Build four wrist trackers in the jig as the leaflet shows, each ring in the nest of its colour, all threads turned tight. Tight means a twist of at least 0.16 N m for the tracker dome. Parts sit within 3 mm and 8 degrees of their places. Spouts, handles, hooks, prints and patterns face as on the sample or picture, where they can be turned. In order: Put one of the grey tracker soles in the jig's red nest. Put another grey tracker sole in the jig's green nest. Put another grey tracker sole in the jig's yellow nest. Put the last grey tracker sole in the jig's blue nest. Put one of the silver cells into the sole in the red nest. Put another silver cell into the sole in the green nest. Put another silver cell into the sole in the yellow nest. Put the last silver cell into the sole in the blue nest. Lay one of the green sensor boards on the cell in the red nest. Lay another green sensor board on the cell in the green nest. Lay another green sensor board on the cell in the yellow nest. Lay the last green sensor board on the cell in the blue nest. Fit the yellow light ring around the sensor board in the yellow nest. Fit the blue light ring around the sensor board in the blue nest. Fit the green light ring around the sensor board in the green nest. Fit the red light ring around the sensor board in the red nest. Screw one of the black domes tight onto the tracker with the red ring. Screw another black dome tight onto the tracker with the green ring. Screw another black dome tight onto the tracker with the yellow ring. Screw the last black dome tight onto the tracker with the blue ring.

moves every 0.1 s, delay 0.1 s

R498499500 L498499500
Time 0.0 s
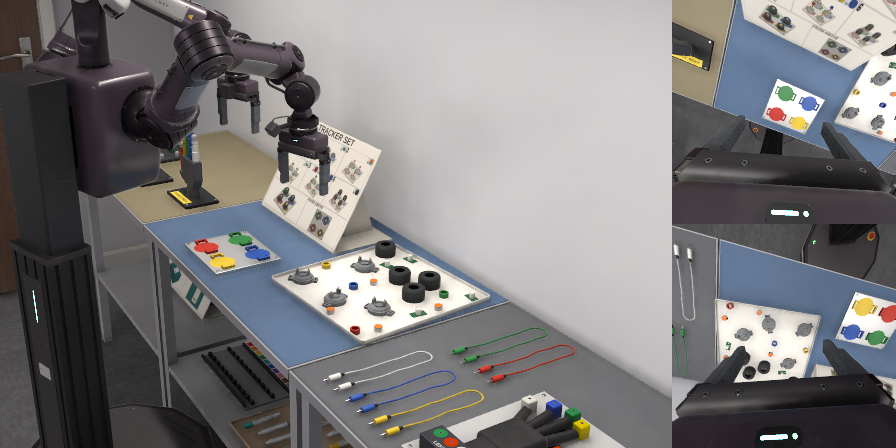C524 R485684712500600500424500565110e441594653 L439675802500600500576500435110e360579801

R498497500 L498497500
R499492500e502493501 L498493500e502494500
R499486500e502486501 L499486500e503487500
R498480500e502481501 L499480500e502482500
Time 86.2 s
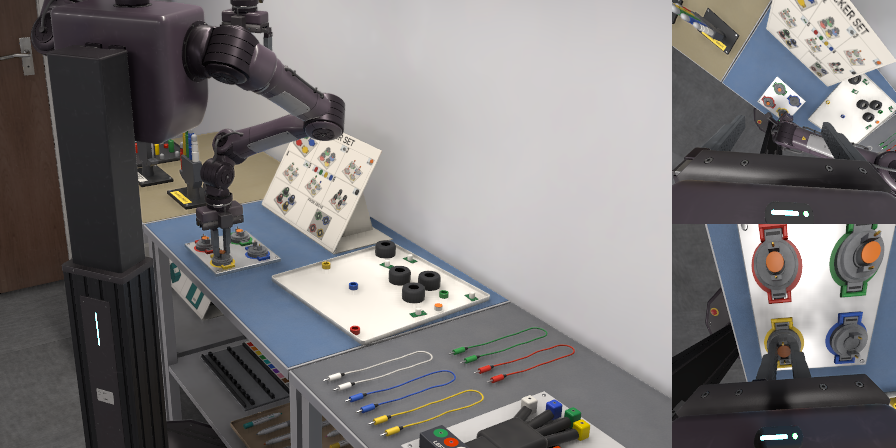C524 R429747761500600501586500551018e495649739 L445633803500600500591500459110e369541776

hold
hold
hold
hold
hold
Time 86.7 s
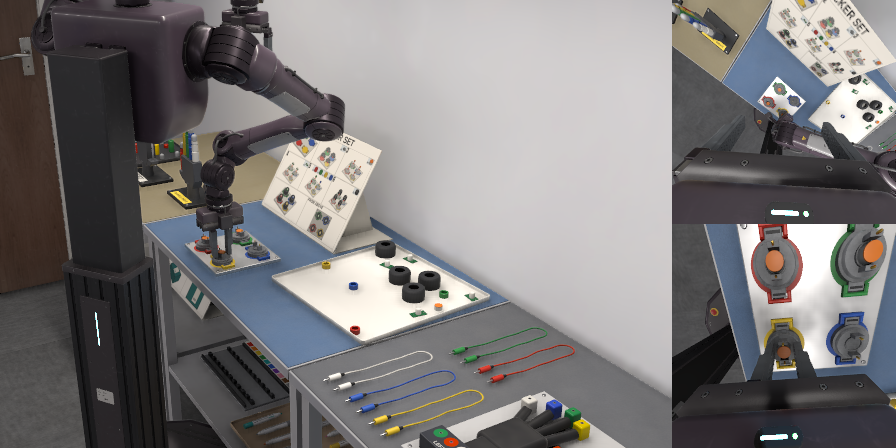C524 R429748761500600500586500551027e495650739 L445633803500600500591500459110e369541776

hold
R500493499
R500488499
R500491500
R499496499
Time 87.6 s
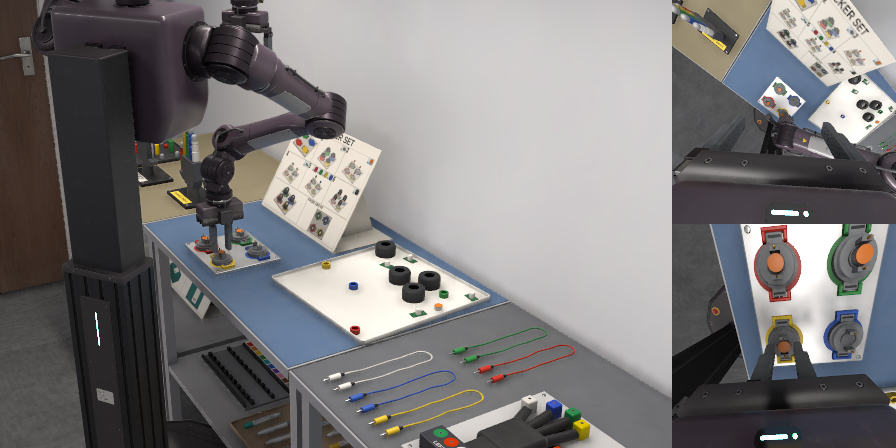C524 R429744761500600500586500551027e496649739 L445633803500600500591500459110e369541776

hold
hold
hold
hold
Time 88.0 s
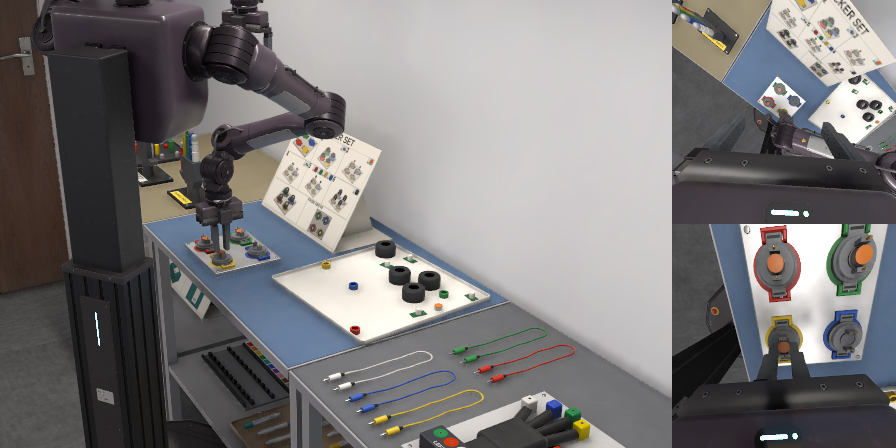C524 R429744761500600500586500551009e496649739 L445633803500600500591500459110e369541776

R499500499
R499503499
R499506499
R499508500
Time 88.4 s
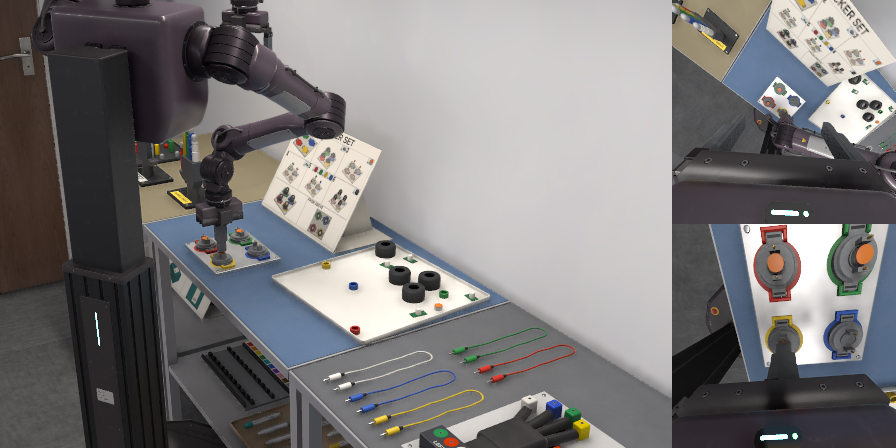C524 R429745761500600500586500551000e495649739 L445633803500600500591500459110e369541776

R499511500
R499514500
R499515500
R499516500
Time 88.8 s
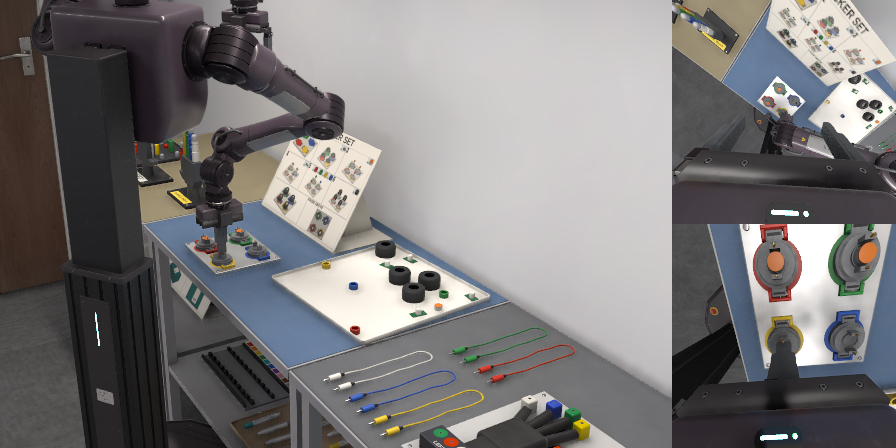C524 R429745761500600501586499551000e495649739 L445632802500600500591500459110e370541776

hold
R499511500
R500506500
R500501500
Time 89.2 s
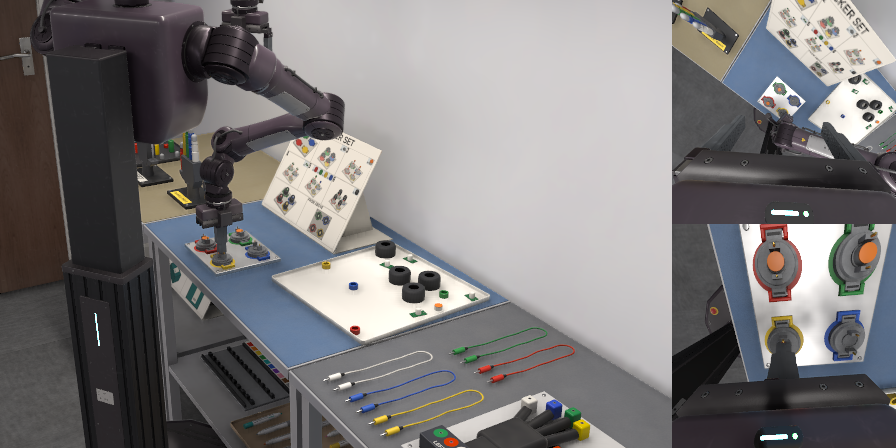C524 R429745761500600500586500551000e495649739 L445633802500600500591500459110e370541776

R500496500
R499495500
hold
hold
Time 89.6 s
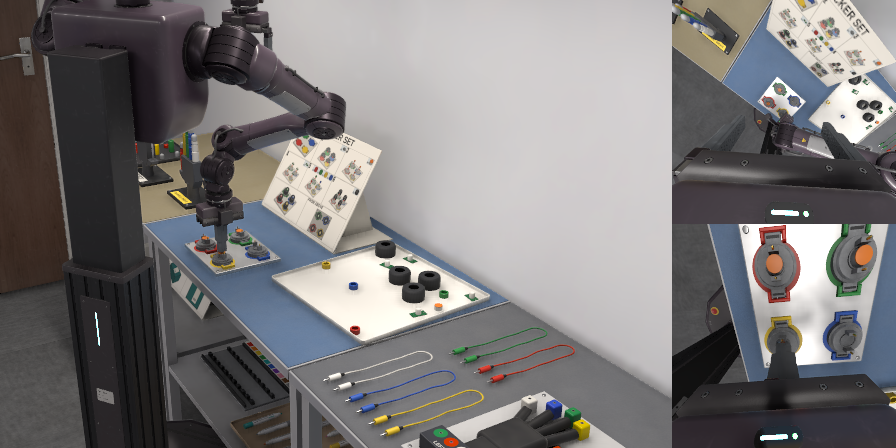C524 R429744761500600500586500551000e496649739 L445633803500600500591500459110e369541776

R499499499
R500498499
R501492499
R504486499500500500529
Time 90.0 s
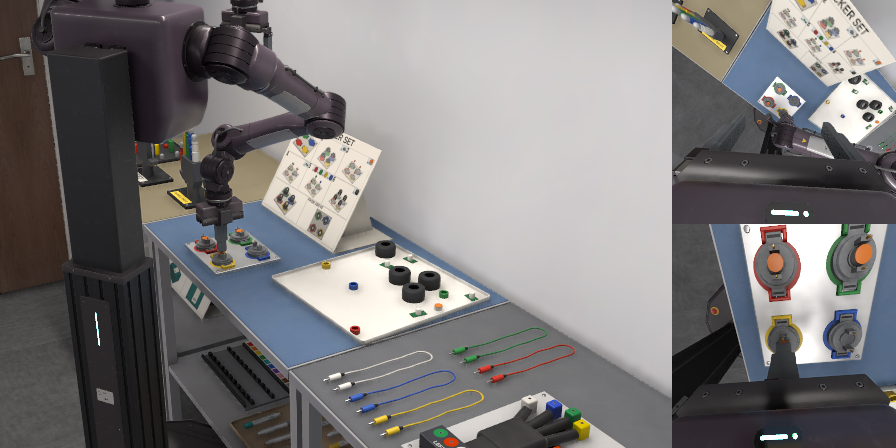C524 R429743761500600500586500551000e496648739 L445632803500600500591500459110e369541776

R519484497500501500500
R536485493500502500500
R547490491500502500500
R552496490500502500500
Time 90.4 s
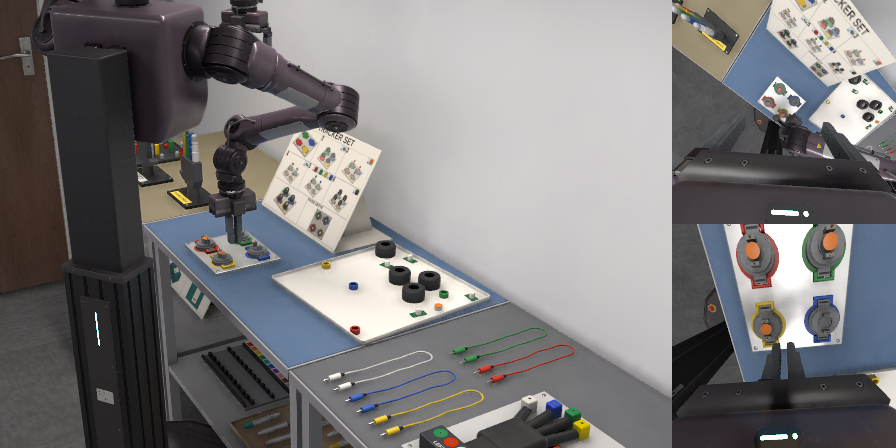C524 R440737759500600501587500550015e503643734 L445633803500600500591500459110e369541776

R553499490500502500500
R552500491500502500500
R552500491500502500500
R552500490500502500500
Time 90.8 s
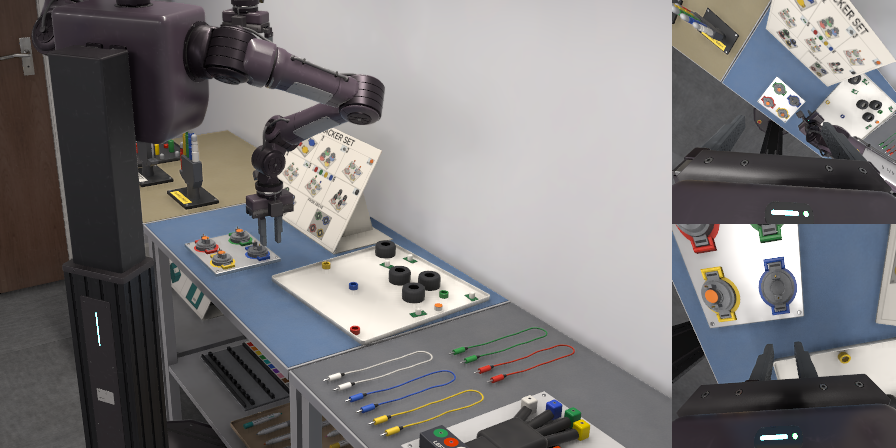C524 R464737755500600500588500547029e516633717 L445633802500600500591500459110e369541776

R552499488500502500500
R552499486500502500500
R551500483500503499500
R550500481500503499500
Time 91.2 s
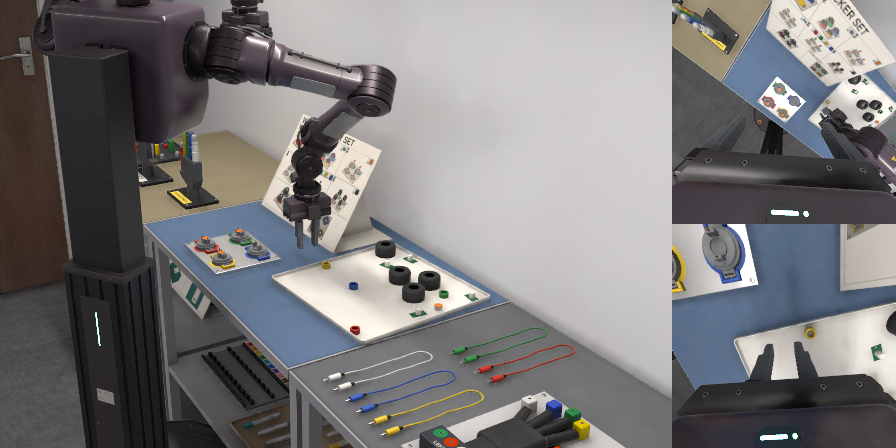C524 R488737750500600500590500544029e521624700 L445633802500600500591500459110e369541776

R549499479500502500500
R548499478500502500500
R547499475500502500500
R546499473500502500500
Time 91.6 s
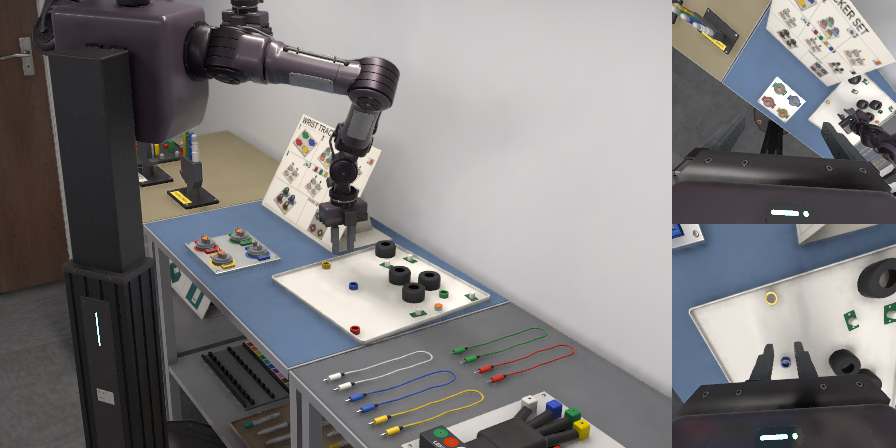C524 R510737740500600500591500541029e521618687 L445633802500600500591500459110e369541776

R545500471500502499500
R544500469500503499500
R542499467
R541499466500502500500
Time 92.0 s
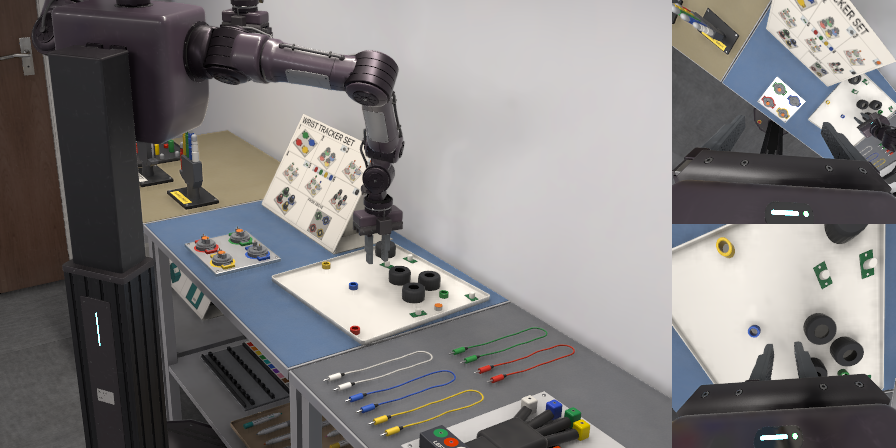C524 R530737727500600500593500538029e519613678 L445633802500600500591500459110e369541776

R541499465500502500500
R540499465500502500500
R540499465500502499500
R539500466500503499500
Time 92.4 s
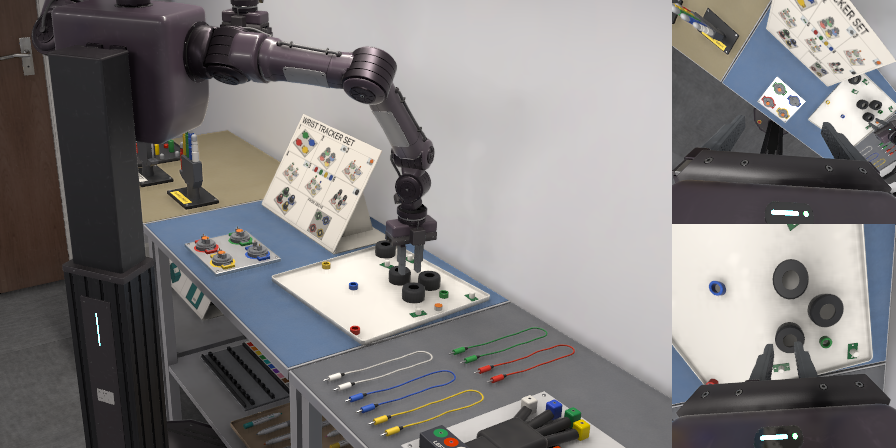C524 R548737712500600500594500535029e518610674 L445633802500600500591500459110e369541776

R533503471
R526505478500501500500
R516507486
R506508493
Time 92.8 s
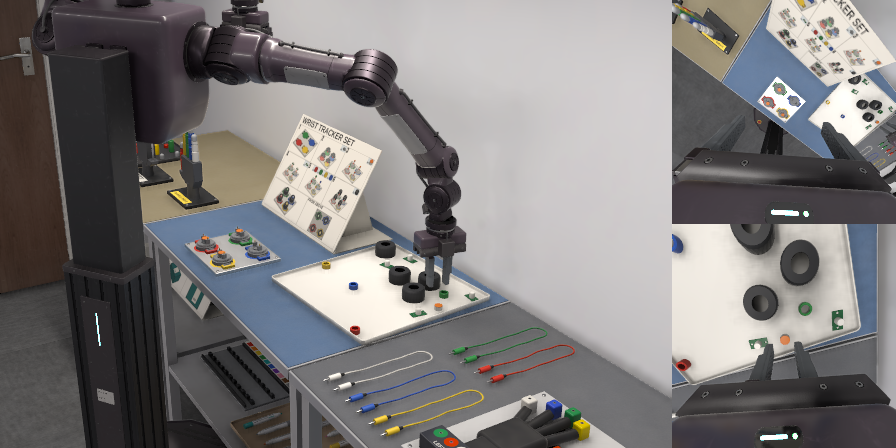C524 R562739701500600500595500533029e518612675 L445633802500600500591500459110e369541776

R501504497
hold
hold
hold
hold
